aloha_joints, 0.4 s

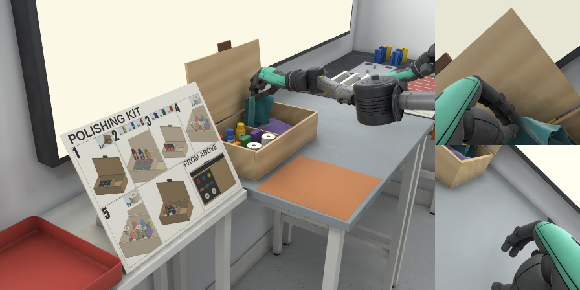R joints -11 133 -17 129 1 -19 127, 457 -335 891, 15 1 -99, 99 8 15, 45, tips 14 17 124, 24 77 125, 6 77 125, -10 41 66, -21 39 59. L joints 84 1 -88 48 -1 -47 89, 778 -39 946, 64 0 -77, -77 0 -64, 0, tips 14 -36 124, 24 -51 125, 6 -50 125, -10 -43 56, -22 -42 51. Torso joints 234. Base. Camera 36 1218 1439, 53 -74 -42, -81 -58 0
[1.467, 0.016, -1.544, 0.835, -0.011, -0.817, 1.553, 0.00, 0.014, -0.036, 0.124, 0.024, -0.051, 0.125, 0.006, -0.050, 0.125, -0.010, -0.043, 0.056, -0.022, -0.042, 0.051, -0.191, 2.330, -0.295, 2.254, 0.011, -0.335, 2.220, 0.47, 0.014, 0.017, 0.124, 0.024, 0.077, 0.125, 0.006, 0.077, 0.125, -0.010, 0.041, 0.066, -0.021, 0.039, 0.059, 0.234, 0.000, 0.000, 0.000]

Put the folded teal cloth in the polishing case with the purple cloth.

[1.440, 0.080, -1.539, 0.979, -0.005, -0.896, 1.544, 0.00, 0.017, -0.055, 0.117, 0.021, -0.043, 0.122, 0.005, -0.042, 0.121, -0.010, -0.043, 0.056, -0.022, -0.042, 0.051, -0.191, 2.330, -0.295, 2.253, 0.011, -0.335, 2.220, 0.47, 0.015, 0.017, 0.124, 0.024, 0.077, 0.125, 0.006, 0.077, 0.125, -0.010, 0.041, 0.065, -0.021, 0.039, 0.059, 0.234, 0.000, 0.000, 0.000]
